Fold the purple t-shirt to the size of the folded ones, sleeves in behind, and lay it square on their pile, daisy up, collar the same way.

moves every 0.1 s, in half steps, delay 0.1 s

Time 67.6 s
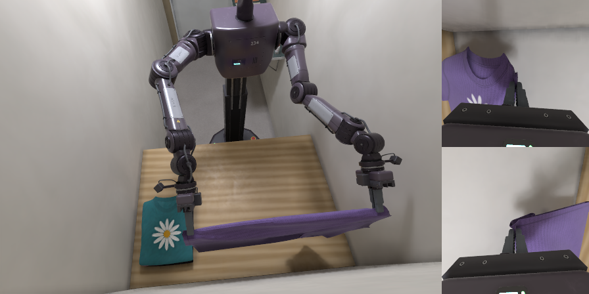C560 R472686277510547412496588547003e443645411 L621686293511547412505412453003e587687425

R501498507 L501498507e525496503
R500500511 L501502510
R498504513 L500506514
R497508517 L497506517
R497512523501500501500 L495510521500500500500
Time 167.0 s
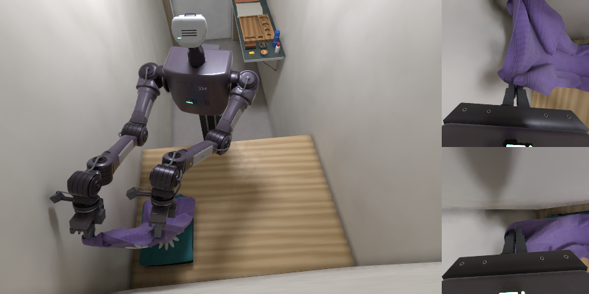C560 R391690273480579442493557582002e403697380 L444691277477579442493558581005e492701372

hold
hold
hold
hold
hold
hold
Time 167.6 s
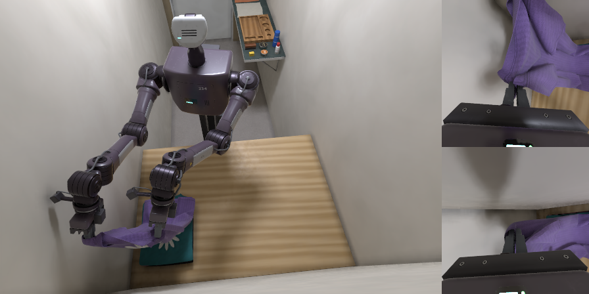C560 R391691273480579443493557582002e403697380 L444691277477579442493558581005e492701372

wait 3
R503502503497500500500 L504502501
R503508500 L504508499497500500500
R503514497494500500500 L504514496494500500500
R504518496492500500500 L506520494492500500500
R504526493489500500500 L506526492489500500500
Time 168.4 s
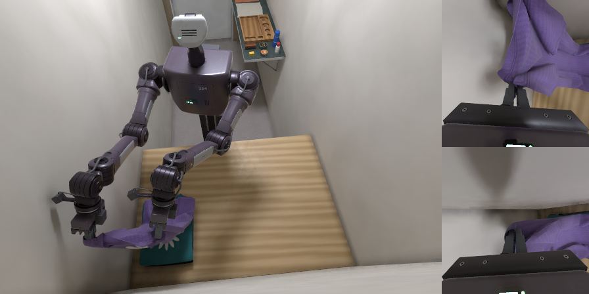C560 R391693272481577440493560580002e403701381 L444693276477577440493560580005e492705373

R504532487487500498500 L506532489487500498500e498526510
R504538487486500500500 L506536486486500500500
R504538487486500500500 L504538485484500498500
R504540485484500498500 L506540486484500498500
R504538485484500498500 L506540486486500500500
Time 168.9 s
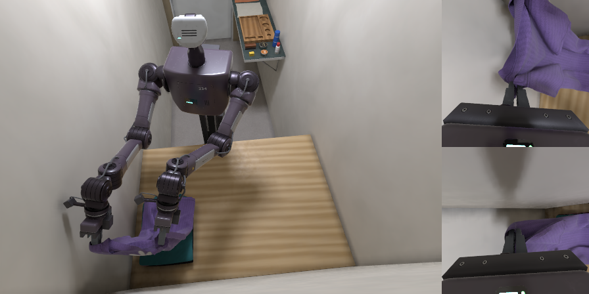C560 R391703267481570431494570572002e404712384 L445703271478569431494570571005e494715376

R506540486486500500500e496526513 L506540486486500500500
R506538486486500500500 L506540486484500498500
R503540486484500498500 L504540485484500498500
R503540486484500498500 L504540485486500500500
R504540485486500500500 L506540486486500500500e515524507
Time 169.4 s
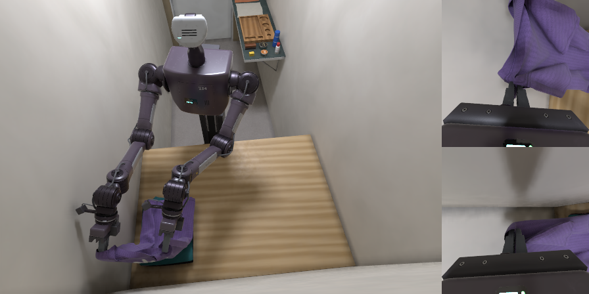C560 R392715262482560422495579561002e403721389 L446715266479559422495579561005e496724380

R506540486486500500500 L506540486486500500500
R506540486486500500500 L506540486487500498500
R506538486486500500500 L506540486487500498500
R503538486487500498500 L504538485486500500500
R503540486487500498500 L503540486486500500500
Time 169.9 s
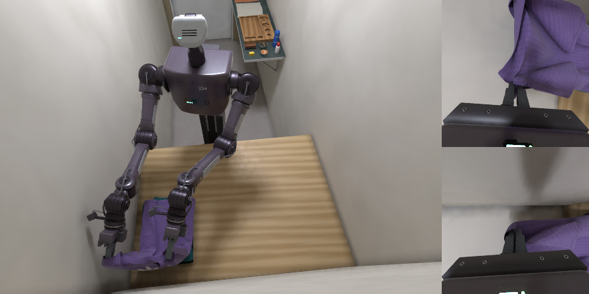C560 R393727257483550415496586551002e405726392 L447727261480549415496586551005e499730383

R504536487487500498500 L504536487489500500500
R504534490489500500500 L506534489490500498500
R503526492490500501500 L506526492490500498500
R503520494492500500500 L503522494492500500500
R503514497 L503514497
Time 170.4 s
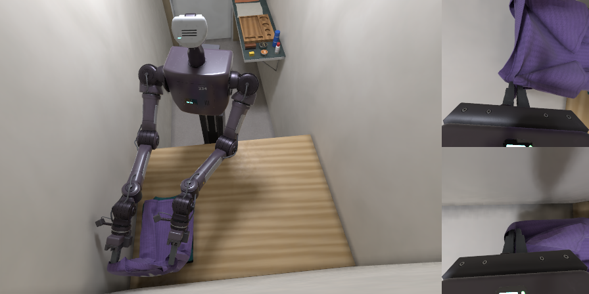C560 R393737253483541410496591542002e406728393 L447737257480541411497591542005e501733385

R503508500497500500500 L504510499497500500500
R501500501
hold
hold
hold
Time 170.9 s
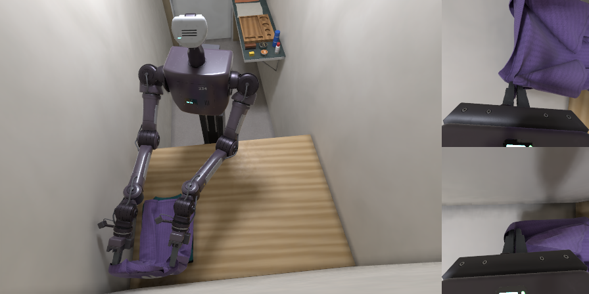C560 R393739252483539410496591541002e406728393 L447739257480539410497591541005e501733385

hold
L500496503
R501496504
hold
L501498504
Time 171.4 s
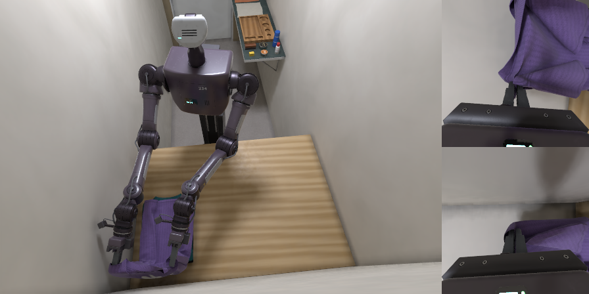C560 R393739252483539410496591541002e406728393 L447739256480539410497591541005e501733384

hold
hold
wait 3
R501498507 L503500506
R500502511 L503502511
R500506517 L503506517
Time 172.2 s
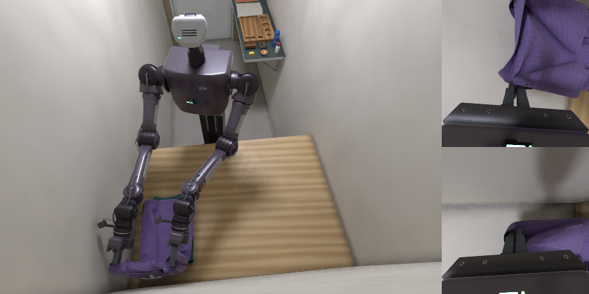C560 R393739253483539410496591541002e406729393 L447739257480539410497591541005e501734385

R501508521 L501508518
R501510524500500500500 L500512523
R500516528 L500514528
R498520533501500501500 L501518533503498500500
R498522535503500500500e488522522 L499522537
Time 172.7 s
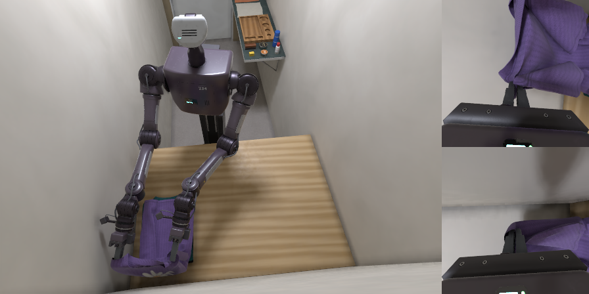C560 R393743258483540410496591541002e406736399 L447743263480539410497591541005e503738389

R499524540 L499524540
R499526542 L499526540500500500500
R499528542501500501500 L498528541
R498528541 L501528541501498499500
R499528540 L501530541e498516527
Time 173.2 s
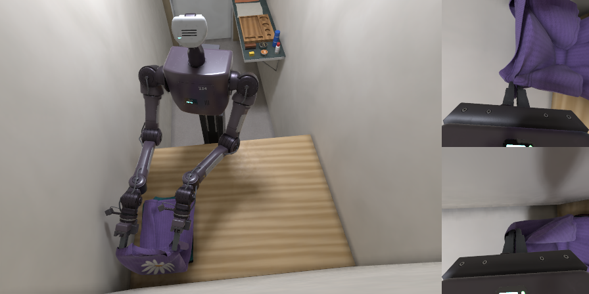C560 R392751269483542411496590543002e403744409 L446751273481541411497591542005e505745397

R499528540 L499530540
R498528541500500500500 L498528541501500501500
R498530541 L501528541e518514516
R499530540 L501530538500498500500e525512509
R501528538500500500500 L501530538e520512512
